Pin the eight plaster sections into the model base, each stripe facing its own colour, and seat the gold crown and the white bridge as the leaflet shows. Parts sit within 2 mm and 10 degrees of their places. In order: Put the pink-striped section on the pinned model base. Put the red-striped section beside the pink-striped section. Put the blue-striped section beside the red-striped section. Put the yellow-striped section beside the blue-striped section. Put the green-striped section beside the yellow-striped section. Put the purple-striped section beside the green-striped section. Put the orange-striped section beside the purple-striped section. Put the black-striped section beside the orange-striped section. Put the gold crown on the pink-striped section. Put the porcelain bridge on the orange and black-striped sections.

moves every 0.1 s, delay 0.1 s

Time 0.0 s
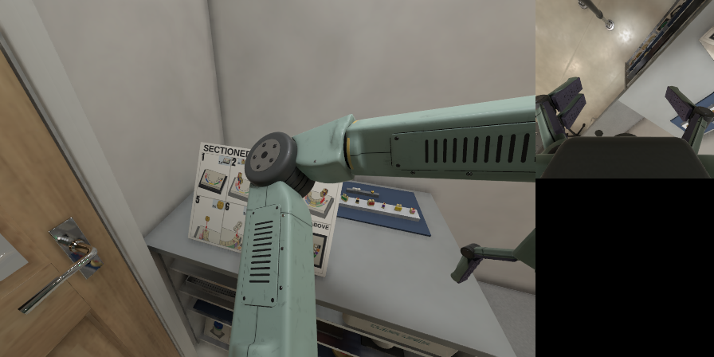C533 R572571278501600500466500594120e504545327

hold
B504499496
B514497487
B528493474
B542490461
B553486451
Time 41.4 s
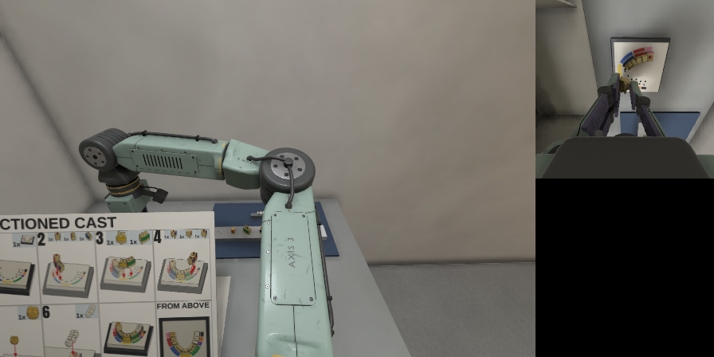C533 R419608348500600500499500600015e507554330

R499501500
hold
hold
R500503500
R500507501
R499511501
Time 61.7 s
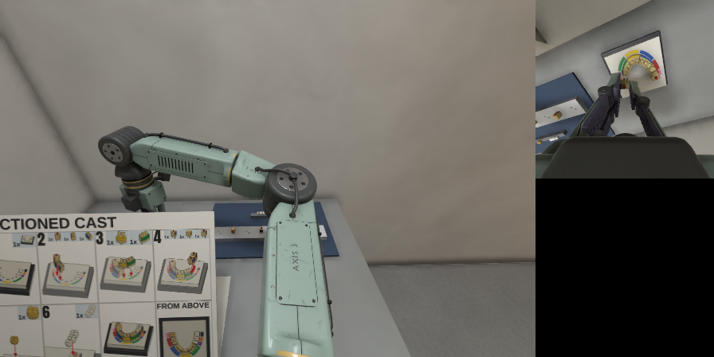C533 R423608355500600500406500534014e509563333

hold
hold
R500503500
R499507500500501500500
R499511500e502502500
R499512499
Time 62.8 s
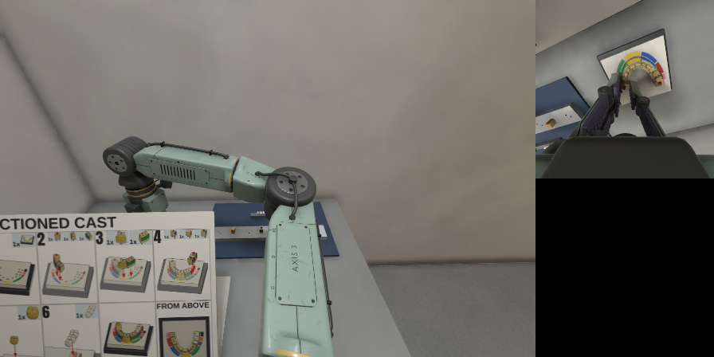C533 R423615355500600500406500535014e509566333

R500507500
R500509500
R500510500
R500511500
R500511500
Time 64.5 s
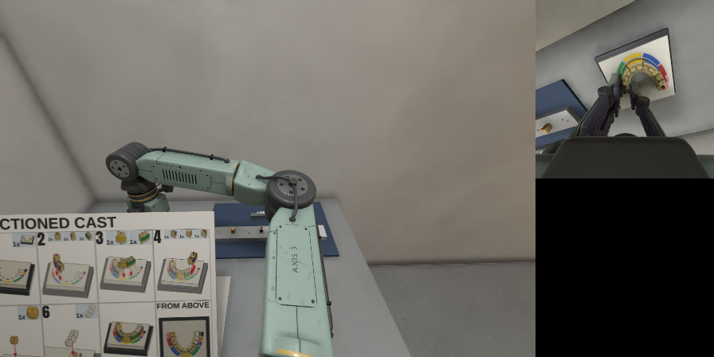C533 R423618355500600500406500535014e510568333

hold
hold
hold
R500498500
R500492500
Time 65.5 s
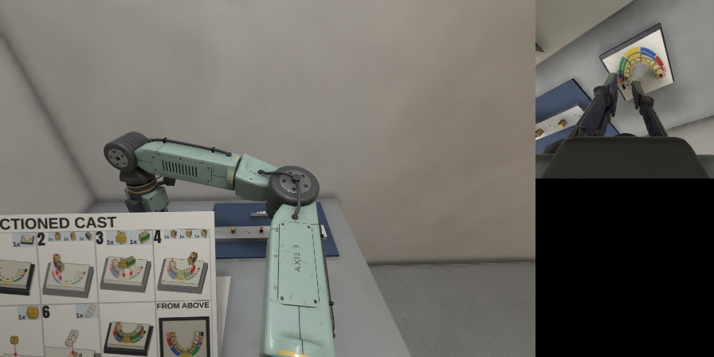C533 R425611355500600500412500547023e511564333

R537496507500520500500e532495493
R538499508500520500500e532498492
R539500509500520500500e533500491
R538500508499519500500e531499490
R537499508499519500500e529498489
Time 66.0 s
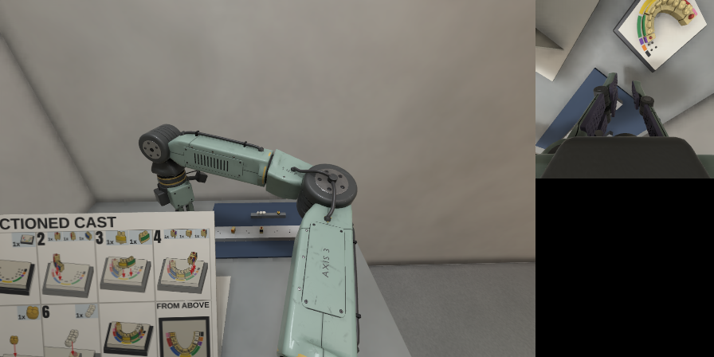C533 R443608359500600501434499575023e528562329

R538500508500519499500e529496487
R535500507500519500500
R532500507500519500500
R529501506500520500500
R526502506500520499500
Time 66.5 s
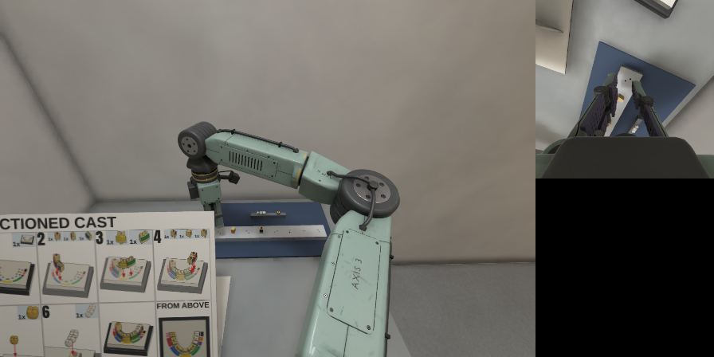C533 R462608363499600500463499593023e542561322

R523504505499520499500e514497491
R519505504499519500500e512497492
R514506503500520500500e510498493
R510507502500520500500e507499495
R505506501500520500500
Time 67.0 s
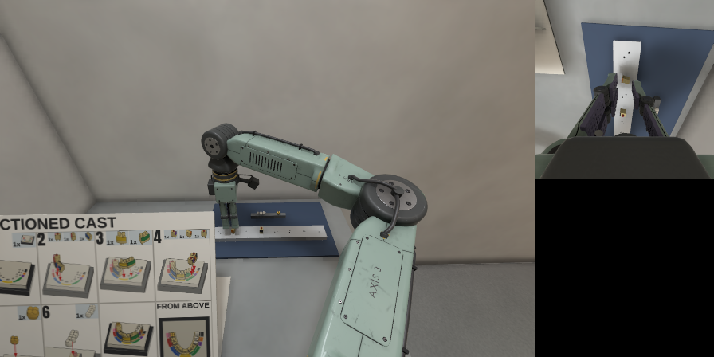C533 R473610365500600500497500600023e549561318

R502505500500517500500
hold
R500501500
R500500500500500500500
hold
R500500500
R500502500
R500508500
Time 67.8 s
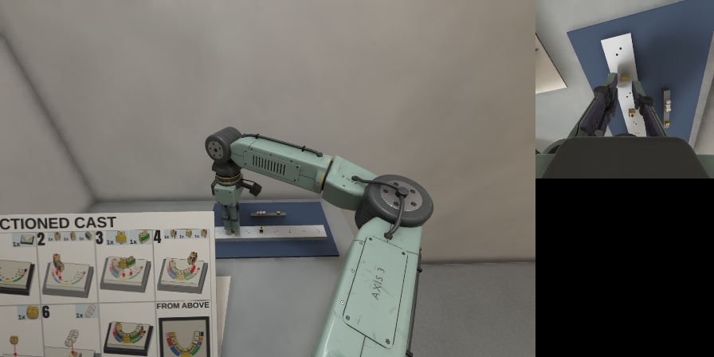C533 R474612365500600500520500598023e550560317

R500514500
R500516500
R500513500
R500508500
R500503500
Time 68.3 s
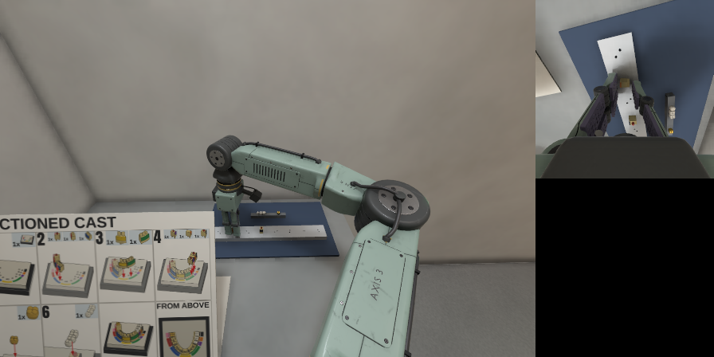C533 R474618365500600500520500598023e551564318

hold
R500500500500500500484
hold
hold
hold
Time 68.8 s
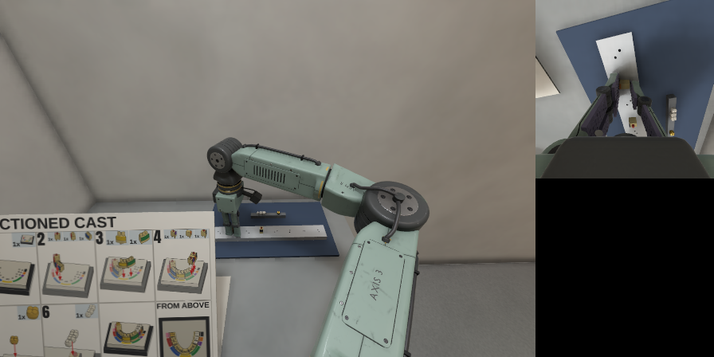C533 R474619365500600500520500598015e551564318

hold
hold
hold
hold
hold
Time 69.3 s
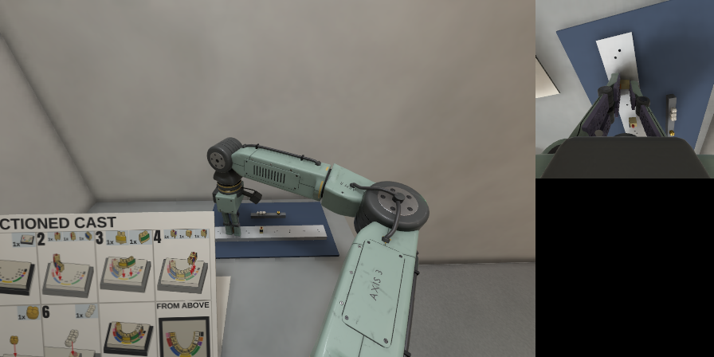C533 R474619365500600500520500598014e551564318

hold
R500493500
R500486500500498500500e499490498
R499480499500492500500
R496478499500485500500
R488478498500481500500
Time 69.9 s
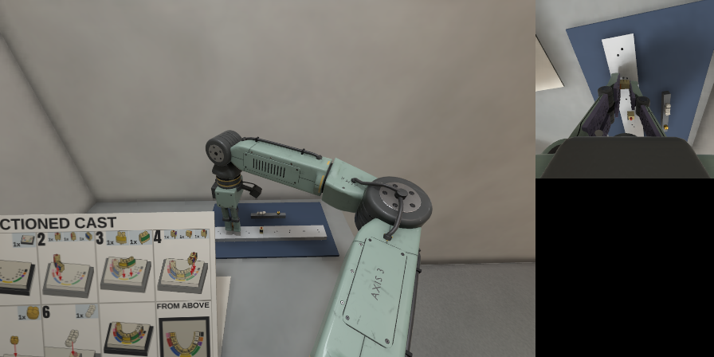C533 R474613365500600500512500599014e550561317

R480480497500480499500
R472487496500480499500e478494511
R467492495500480500500e476496512
R465497495500480500500e475500513
R464499495500480500500e474502513
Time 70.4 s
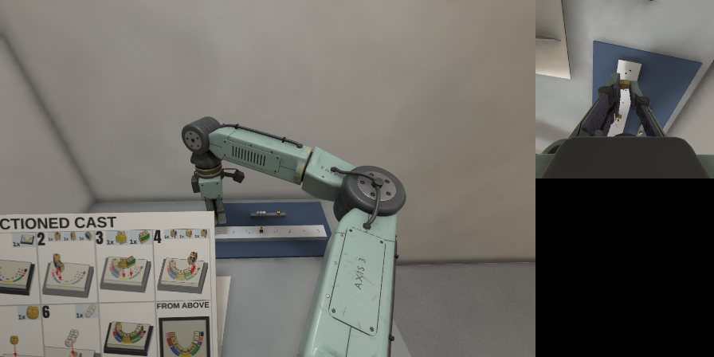C533 R461606363500600500477500597014e542559322

R465501495500480500500e473502512
R464501494500480501500e473502511
R466500494500481501500
R467499494500481500500
R469500495501481500500
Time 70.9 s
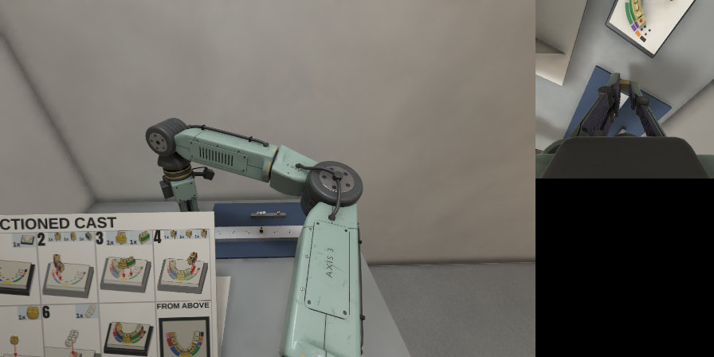C533 R443606360500600499444501583014e527560328

R471500496501480501500
R475501497500481501500e479502505
R478501497500481500500e479501504
R480502497500481500500e482502503
R483502497500480500500e486502502
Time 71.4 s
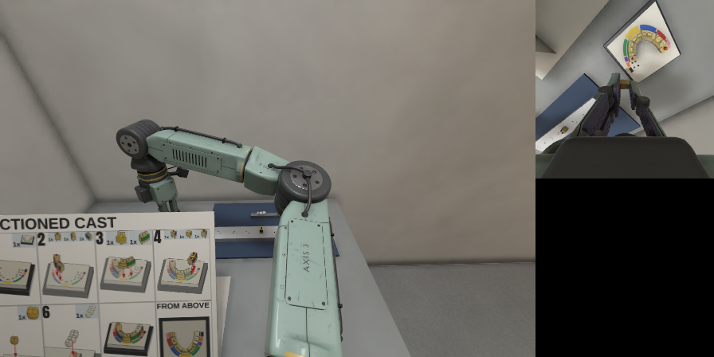C533 R429606358500600500419501559014e515561331

R486503498500480501500
R490504499501481501500
R494504499500480500500
R497504499500481500500
R499502500500488500500
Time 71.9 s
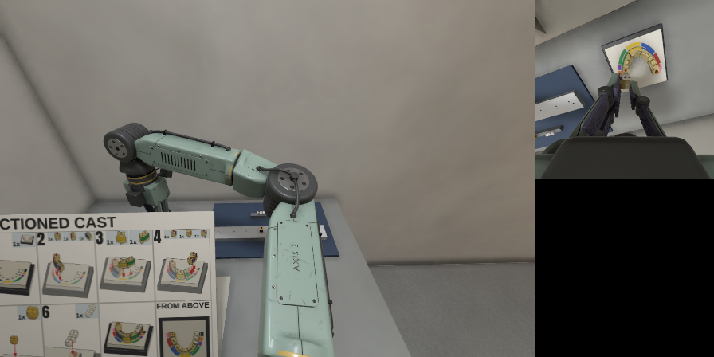C533 R424608358500600500404500527014e509563333

R500501500
hold
hold
R500503500
R499507499500501500500
R499511499
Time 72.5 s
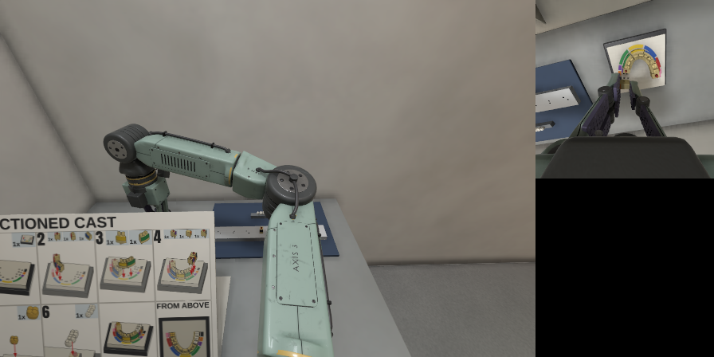C533 R424608358500600500402500521014e509565333

R499513499
R500511499e502501500
R500509500e502501500
R500506500
R499506500
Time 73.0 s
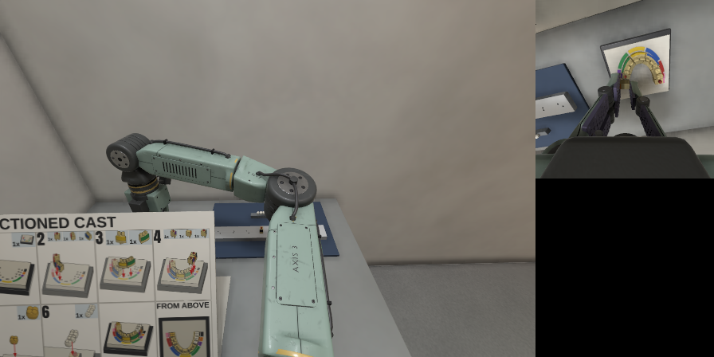C533 R423614357500600500402500521014e509566333

R500505500
R500505500
R500505500
R500505500
R500505500
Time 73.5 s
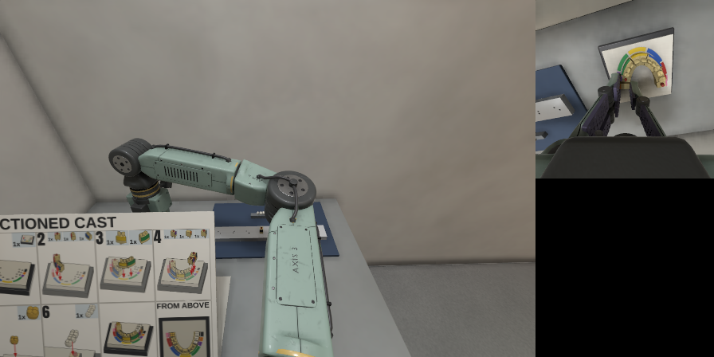C533 R423617357500600500402500521014e510568334

hold
R500502500
hold
hold
R500500500
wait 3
R500500500500500500510
R500500500500500500509
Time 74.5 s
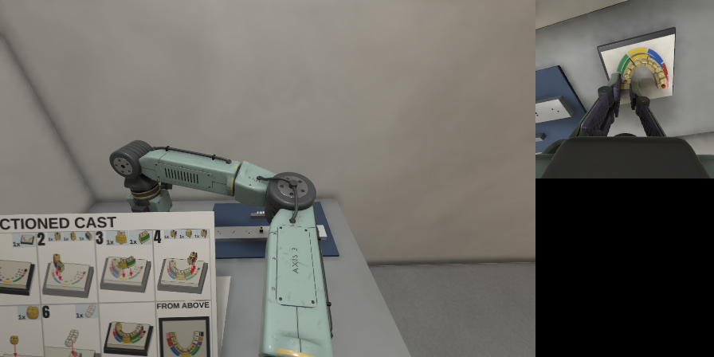C533 R423618357500600500402500521014e510569334

hold
hold
R500498500
R500492500
R502485500500504500500
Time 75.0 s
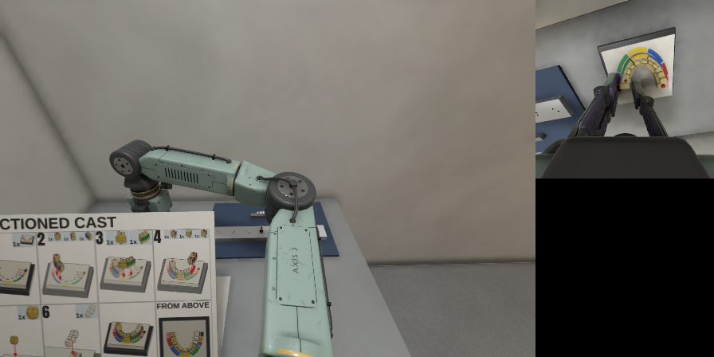C533 R423617357500600500402500521023e510569334

R509479501500511500500
R521480503500517500500
R535485504500520500500e531489493
R544493505500520500500e540493491
R548498506500520500500e543496489
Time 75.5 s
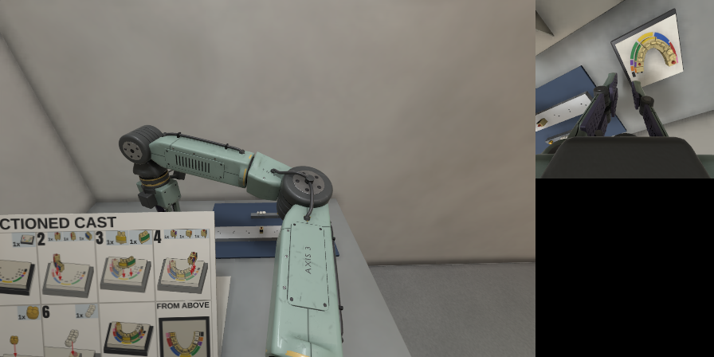C533 R433609358500600500410500544023e516564332

R548500506499519500500e541499488
R549500506499519499500e540500486
R550500506499520499500e539499484
R549500506500520500500
R548500506500520500500
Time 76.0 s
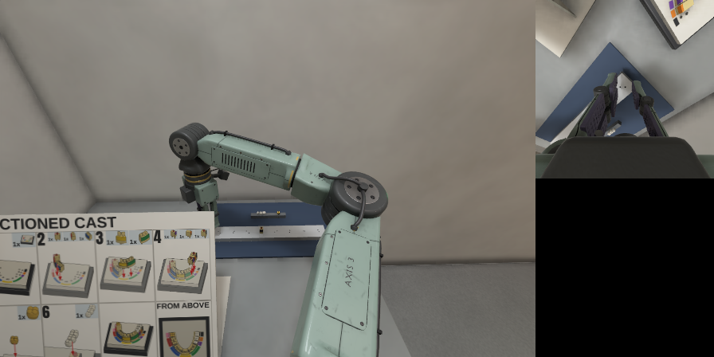C533 R458609361500600500431500572023e538564325

R549500506500520499500e534500480
R547500505499520499500e531497479
R545500505499519500500
R540501504500519500500
R535503504500520499500
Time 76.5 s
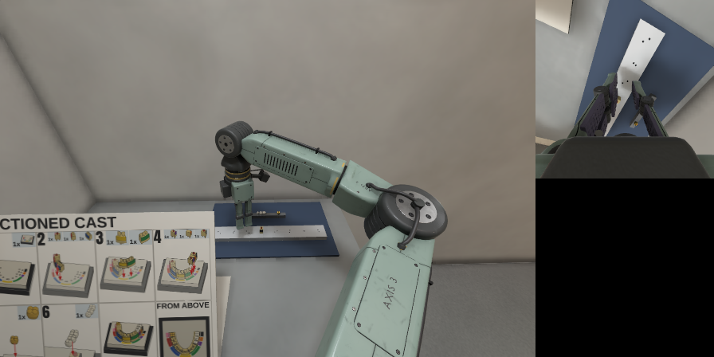C533 R482608364499600500460500592023e555564315

R529504504500520499500
R523506503500520500500e511497489
R517507502500520500500
R510507501500520500500
R503506501500516500500
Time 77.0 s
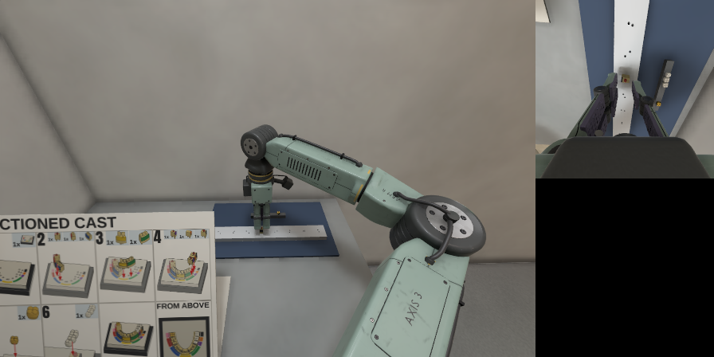C533 R495611365500600500495500600023e563564307

R501504500500509500500
hold
hold
hold
R500507500
R500513500
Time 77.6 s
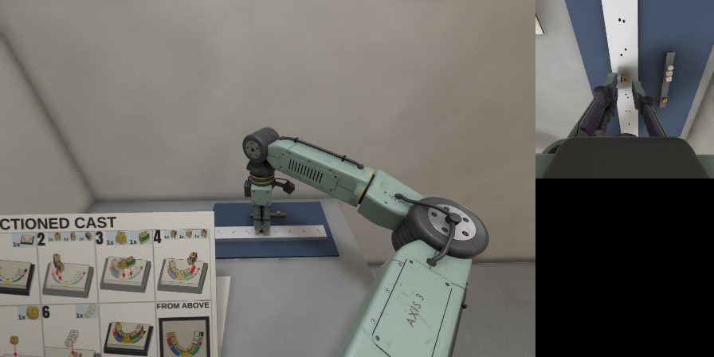C533 R495612365500600500506500600023e564564307

R500516500
R500513500
R500509500
R500505501e499497500
Re499497500
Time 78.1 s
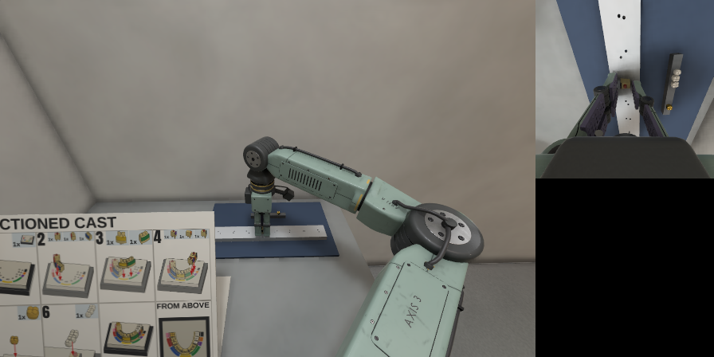C533 R495619365500600500506500600023e565568307

hold
hold
R500500500500501500484
hold
hold
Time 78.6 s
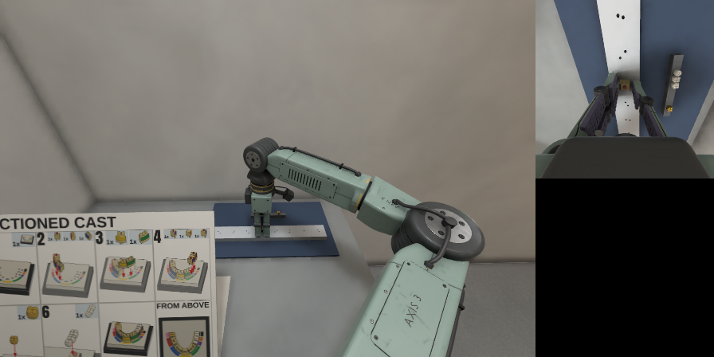C533 R495619365500600500507500600023e564567307

hold
hold
hold
hold
hold
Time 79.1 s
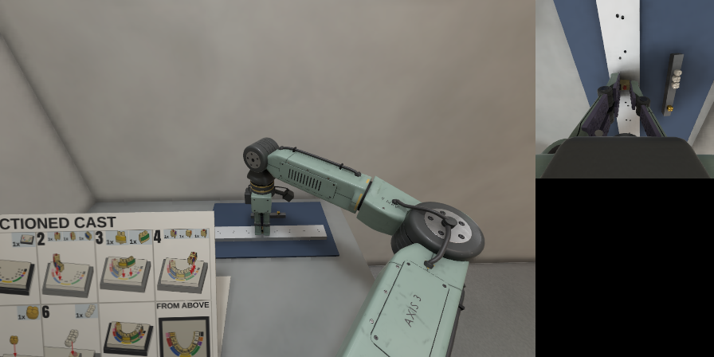C533 R495619365500600500507500600015e564567307

hold
hold
hold
hold
R500493500500499500500
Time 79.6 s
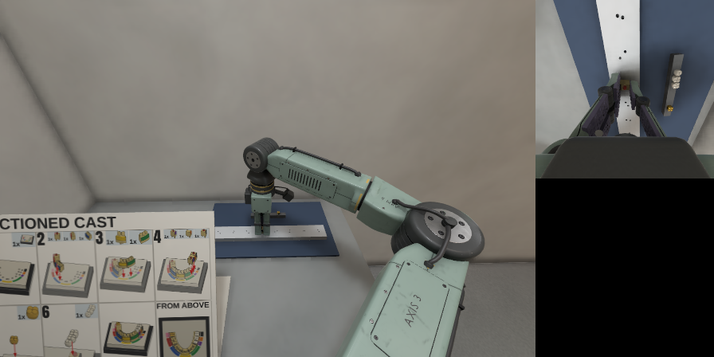C533 R495619365500600500507500600014e564567307

R500485500500497500500
R497477499500491499500
R492474499500485499500
R480475498500481500500e486488510
R468481498500480500500e480490515
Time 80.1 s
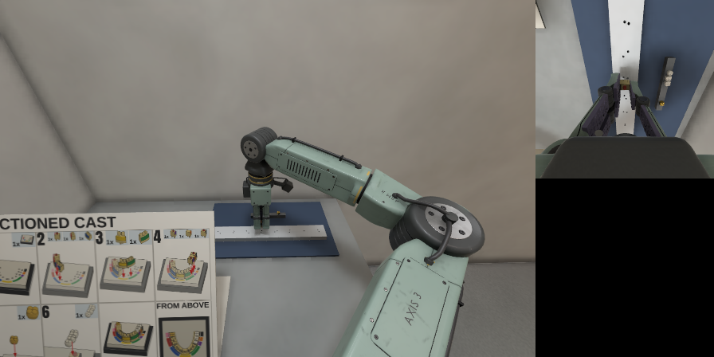C533 R494611365500600500495500600014e563564308

R459489497500480500500e474493520
R456496497500480500500e473500521
R455499497500480500500e471500521
R455500496500480500500e469500520
R454500496500480500500e468500519
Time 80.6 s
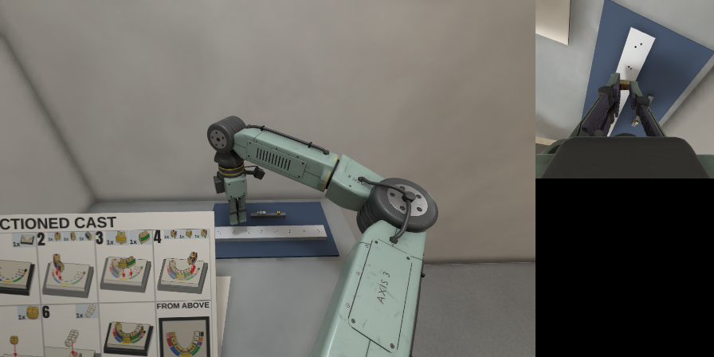C533 R475606364500600500461500592014e550561317

R454500496500480501500e467501518
R455500497500481501500e466502517
R455500497500481501500e465501515
R456500496500481500500
R457500496500480500500
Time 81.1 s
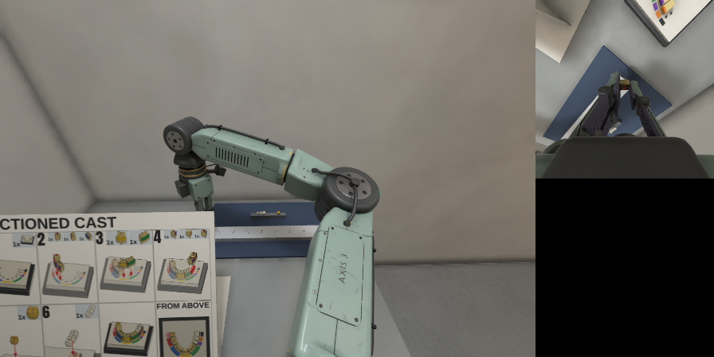C533 R451606362500600500431500573014e532562327

R461500497501480501500
R463501497501480501500e470501507
R469502498500481501500e474500505
R474502498500480500500
R479503499500480500500
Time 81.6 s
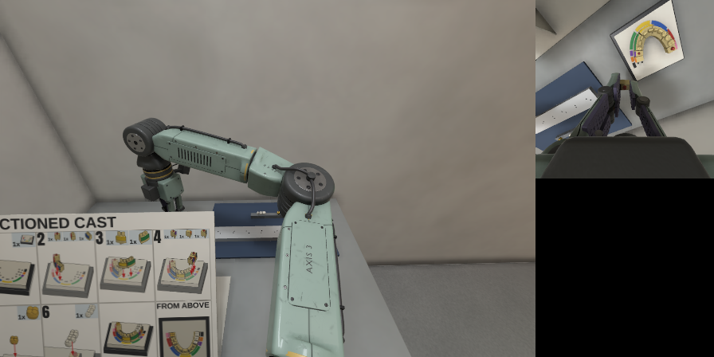C533 R431606361500600500411500545014e515562332

R483504498501480500500
R490505499500481501500
R494505499500482501500
R498503500500488500500
R499501500
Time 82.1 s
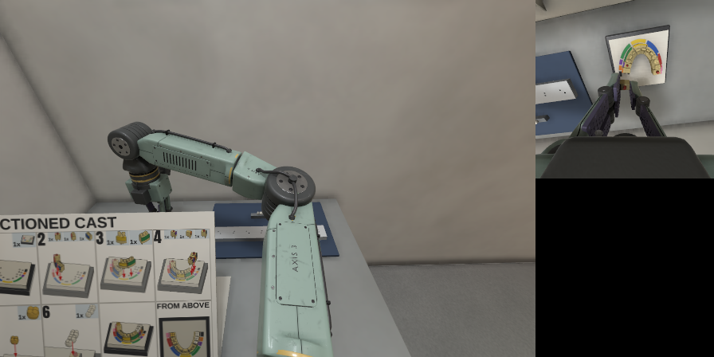C533 R424608360500600500401500512014e508566333

hold
hold
R500504500
R499507500e500500500
R499511500
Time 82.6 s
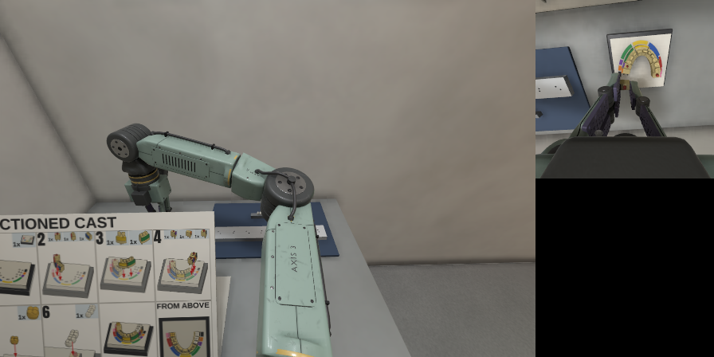C533 R424609360500600500400500507014e508566333

R499511499
R500512499
R500510499
R500507500
R500506500
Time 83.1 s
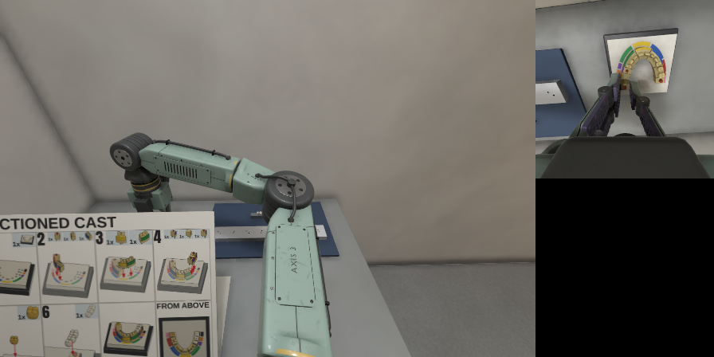C533 R423614360500600500400500508014e508568334

R500505500
R500505500
R500505500
R500505500
R500504500
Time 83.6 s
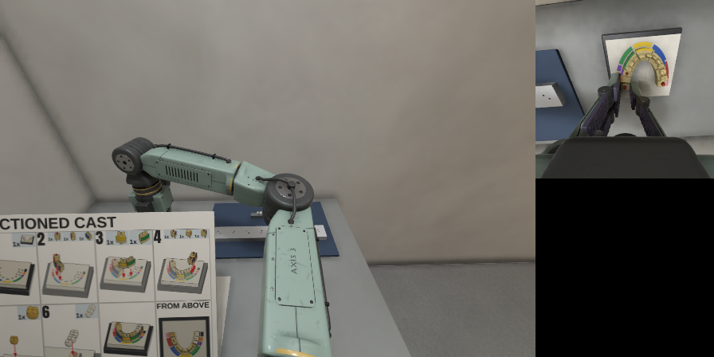C533 R423617360500600500400500508014e509570334

R500503500
hold
hold
R500500500
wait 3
R500500500500500500510
R500500500500500500509
hold
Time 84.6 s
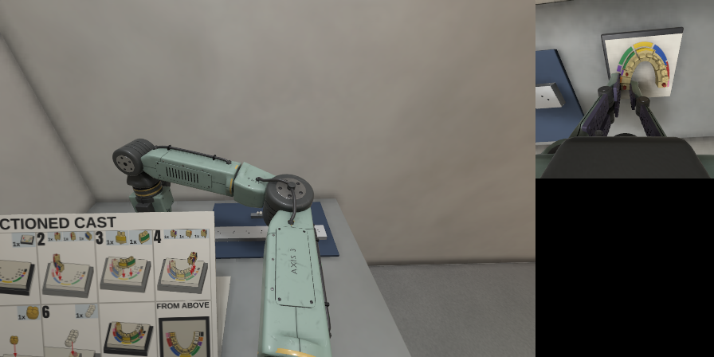C533 R423618360500600500400500508014e509570334

hold
R500498500
R500492500500501500500
R500486500500504500500
R502484500500511500500
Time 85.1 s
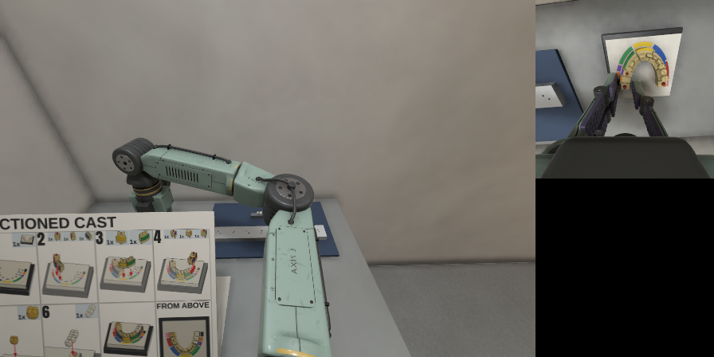C533 R423617360500600500400500508023e509570334

R505485502500517500500
R512488504500520500500e510490497
R518490506500521500495
R523493508500521500500
R524496508500520500500
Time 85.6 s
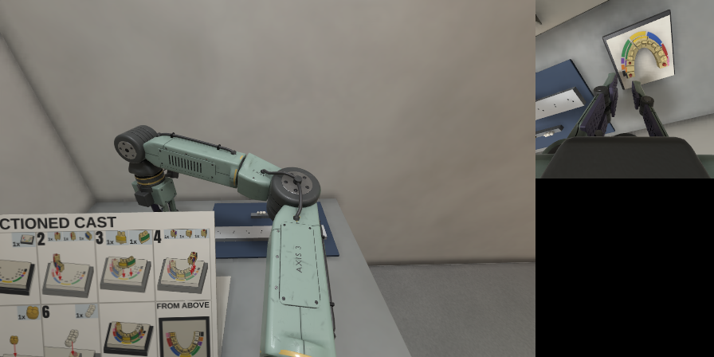C533 R428609361500600500407500536022e512565333

R526499508500520500500
R526500508500520500500e522497495
R526500509500520500500e520496495
R527500509500521500500e519497495
R526500509499520500500e519498494
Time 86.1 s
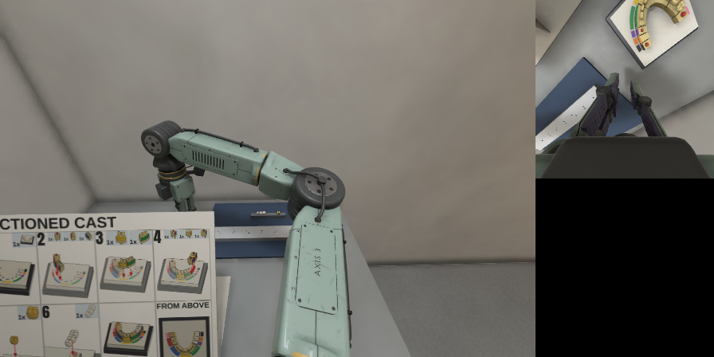C533 R441609365500600500425500566018e523564331

R527500509499520500500
R526500509500520500500
R525500508500520499500
R525500509500520499500
R527500509500520500500
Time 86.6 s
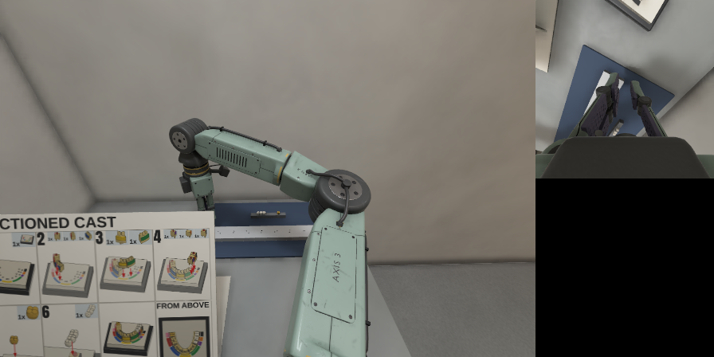C533 R454608370500600500453500588018e532564327

R527500509500521500500e518495491
R527500508500521500500
R525499508500520500500
R526500509500519500500
R526500509500520500500
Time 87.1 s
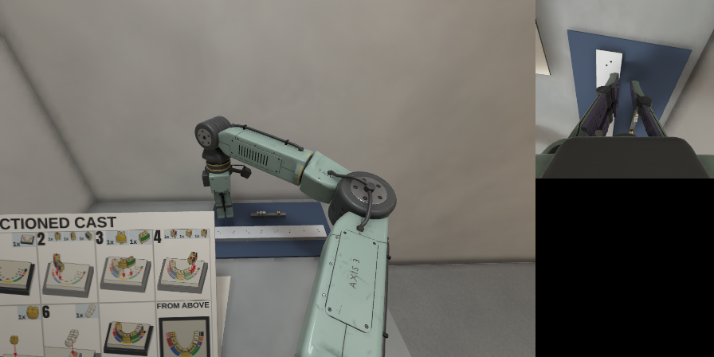C533 R468608374500600500488500599018e541563323

R527500509500520499500
R526500508500520499500e512496492
R526500509500520500500e513496491
R526500509500520500500e511496492
R526500509500520500500
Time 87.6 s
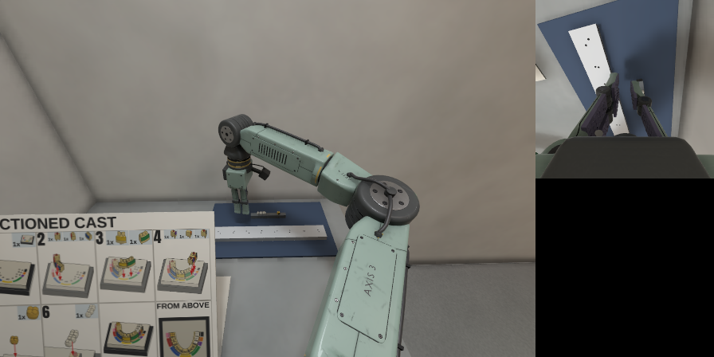C533 R481608378500600500524500597018e548562319

R527500509500521500500
R526500508500520500500
R524501508500520500500
R522502507500520500500
R522503507500521499500e507497494
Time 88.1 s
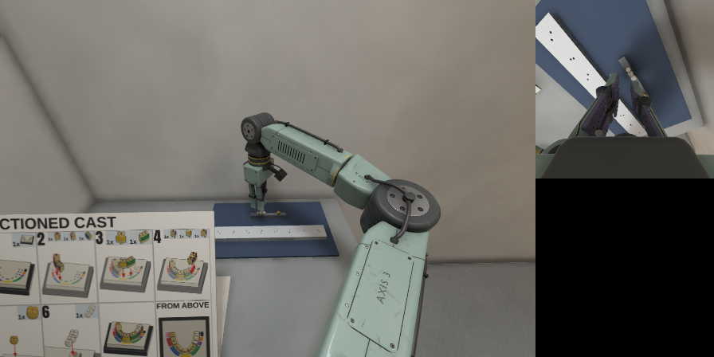C533 R494608383500600500556500583018e553562315

R519504506500520499500e505496495
R517504506500520500500e505497495
R515505505500520500500
R513506504500520500500
R511507504500520500500
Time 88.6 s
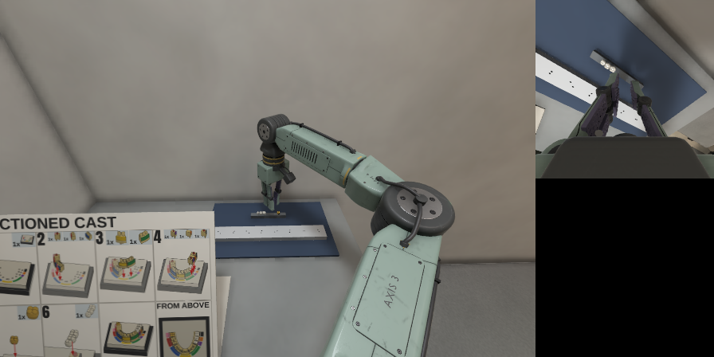C533 R504610386500600500582500557018e556561313

R509508503500520500500
R507507502500520500500
R504507501500520500500e502498498
R502506501501520500500
R501504500500520499500
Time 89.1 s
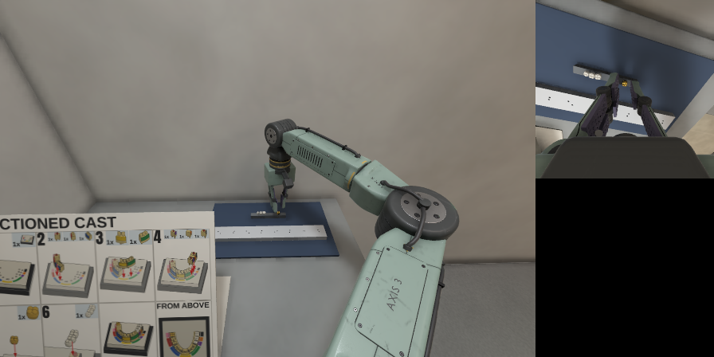C533 R508614387500600500597501524018e558562312

R500503500500518500500
R500502501500510500500
hold
R500500500
hold
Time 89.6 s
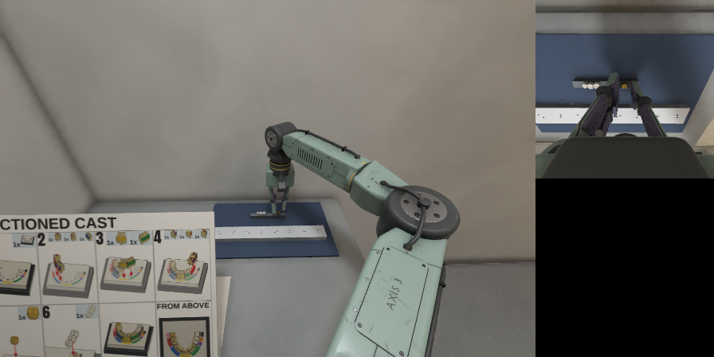C533 R508616387500600500600500502018e558562312

R500501500500501500500
R500505500500503500500
R500508501500503500500
R500509500500502500500
R500508500
hold
